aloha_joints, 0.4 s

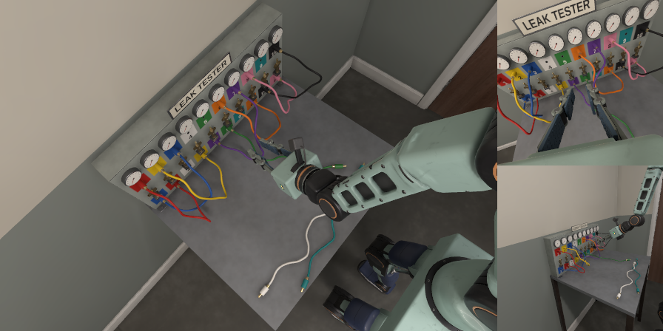R joints 5 26 12 141 18 -46 -11, 564 3 207, 84 -10 -54, -12 -99 0, 29. Torso joints 406. Base. Camera 319 223 938, 30 -21 -93, -75 -65 -10
[0.086, 0.460, 0.202, 2.461, 0.317, -0.807, -0.184, 0.21, 0.406, 0.000, 0.000, 0.000]

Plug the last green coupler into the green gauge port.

[-0.084, 0.538, 0.188, 2.484, 0.893, -0.978, -0.189, 0.21, 0.406, 0.000, 0.000, 0.000]
